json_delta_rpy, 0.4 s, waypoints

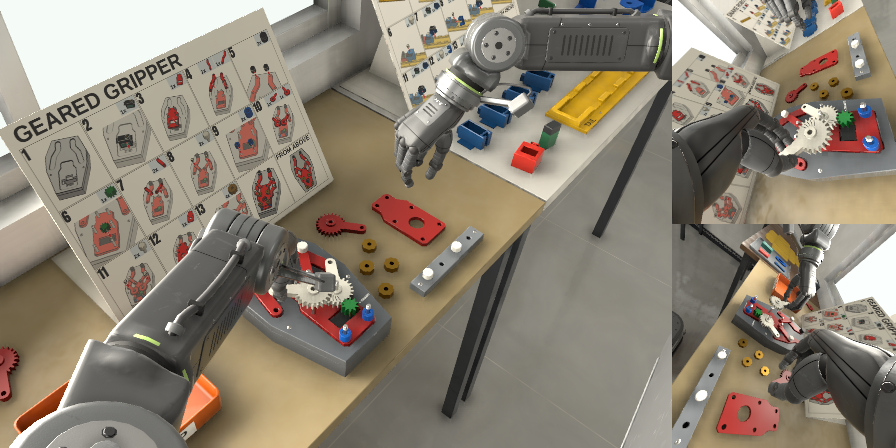R 473 -272 138, 0 0 -100, 42 91 0, 12, tips 13 22 105, 13 57 105, 6 37 62, -8 33 56, -18 32 50. L 526 -32 94, 0 0 -100, -51 86 0, 11, tips 13 -28 104, 20 -51 105, 5 -51 105, -9 -36 47, -18 -35 43. Base. Camera 200 315 701, 40 -57 -72, -81 -59 1

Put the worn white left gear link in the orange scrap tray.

{"right": {"position": {"x": -0.2, "y": 0.0, "z": 0.0}, "thumb": {"thumb_x": -0.1, "thumb_y": 0.1, "thumb_z": 0.0}, "index": {"index_x": 0.0, "index_y": -0.1, "index_z": 0.0}, "middle": {"middle_x": 0.0, "middle_y": -0.3, "middle_z": -0.4}, "ring": {"ring_x": -0.1, "ring_y": 0.7, "ring_z": -0.8}, "little": {"little_x": 0.1, "little_y": 0.0, "little_z": -0.7}}, "left": {"position": {"x": 19.6, "y": 94.2, "z": -1.2}, "rotation": {"roll": -0.2, "pitch": -0.1, "yaw": 23.6}, "grip": 0.00, "thumb": {"thumb_x": 1.0, "thumb_y": -11.1, "thumb_z": -3.2}, "index": {"index_x": -0.7, "index_y": 5.3, "index_z": -1.6}, "middle": {"middle_x": -0.2, "middle_y": 5.4, "middle_z": -2.1}, "ring": {"ring_x": -0.3, "ring_y": 0.6, "ring_z": 0.6}, "little": {"little_x": 0.3, "little_y": 0.0, "little_z": 0.0}}}
